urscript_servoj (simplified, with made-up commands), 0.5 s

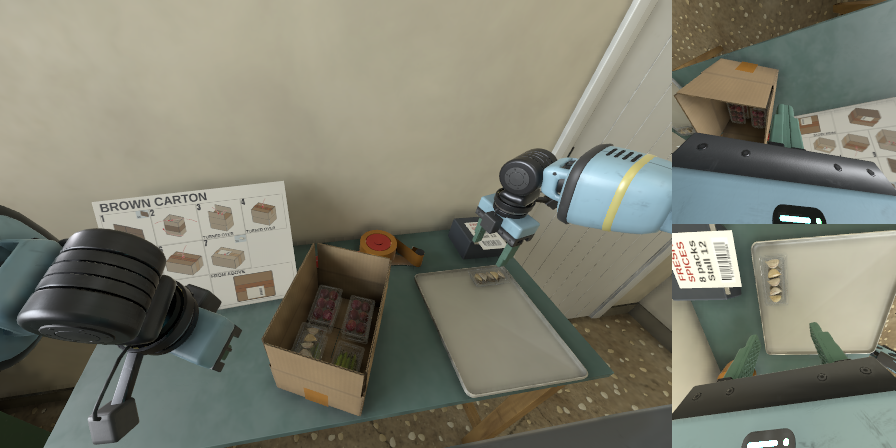R joints 103 58 -104 83 89 -77 -74, 508 -433 162, 4 -5 -100, -99 -17 -3, 69. L joints 104 43 -91 140 80 -83 70, 313 119 244, 21 -13 -97, 48 88 -1, 0. Torso joints 507. Base. Head -9 40. Camera 111 -13 622, 76 -11 -64, -15 -99 0
right: servoj([1.7946, 1.0198, -1.8192, 1.4568, 1.5507, -1.3483, -1.2960])
right: rq_move(95)
left: servoj([1.8205, 0.7421, -1.5805, 2.4412, 1.4048, -1.4521, 1.2176])
left: rq_move(255)
set_torso([0.507])
set_base([0.000, 0.000, 0.0000])
set_head([-0.1487, 0.7005])

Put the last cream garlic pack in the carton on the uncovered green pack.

right: servoj([1.6723, 0.9539, -1.7984, 1.1022, 1.5836, -1.2951, -1.3992])
left: servoj([1.8197, 0.7438, -1.5809, 2.4426, 1.4044, -1.4516, 1.2174])
left: rq_move(254)
